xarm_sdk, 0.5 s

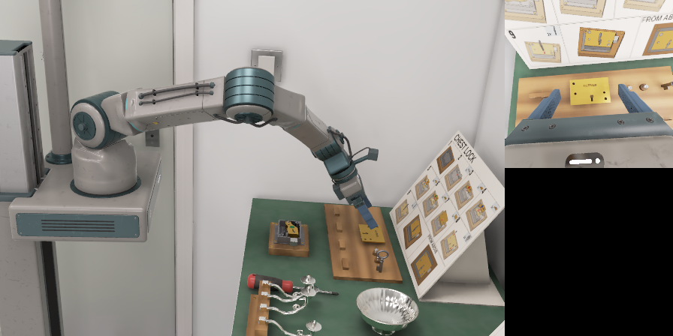R 716 45 77, 56 -5 -82, -9 -100 0, 101. Base. Camera 328 -1328 779, 6 92 -39, 100 -4 4
arm.set_servo_cartesian([716.2, 45.2, 77.3, -180.0, -34.4, -5.3])
arm.set_gripper_position(783)
base.move(0.0, 0.0, 0.0)

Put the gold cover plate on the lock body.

arm.set_servo_cartesian([728.3, 45.7, 57.8, -180.2, -36.2, -5.2])
base.move(-0.2, 0.0, 0.0)
